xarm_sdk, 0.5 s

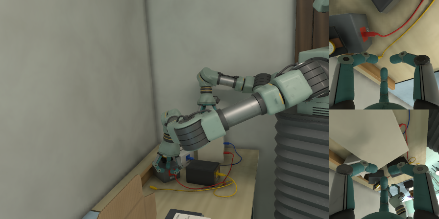R 604 10 204, -15 23 -96, -83 50 25, 25, tips 0 -25 132, 16 9 131, -16 9 131. L 549 350 87, 19 4 -98, -96 -21 -19, 29, tips 0 23 132, 20 -11 133, -19 -11 133. Base. Camera -282 1076 625, 73 -65 -24, -68 -73 -8
right.set_servo_cartesian([604.4, 10.5, 203.8, 165.5, 6.9, -122.9])
right.set_gripper_position(151)
right.move_thumb(0.0, -24.7, 132.0)
right.move_index(16.1, 9.2, 130.8)
right.move_middle(-16.2, 9.4, 130.7)
left.set_servo_cartesian([548.6, 349.7, 86.9, -168.8, -0.2, -77.7])
left.set_gripper_position(176)
left.move_thumb(0.0, 22.7, 132.4)
left.move_index(20.0, -11.5, 133.0)
left.move_middle(-19.4, -11.4, 132.8)
base.move(0.0, 0.0, 0.0)

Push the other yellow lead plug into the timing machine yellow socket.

right.set_servo_cartesian([617.2, -28.9, 183.6, 167.6, 6.9, -116.2])
right.set_gripper_position(171)
right.move_thumb(0.0, -22.7, 133.0)
right.move_index(19.1, 11.2, 132.8)
right.move_middle(-19.2, 11.4, 132.7)
left.set_servo_cartesian([593.1, 402.2, 48.3, -170.7, 0.1, -76.7])
left.move_thumb(0.0, 23.5, 132.7)
left.move_index(20.0, -11.8, 133.0)
left.move_middle(-19.9, -12.1, 132.8)
base.move(-0.1, 0.0, 0.0)
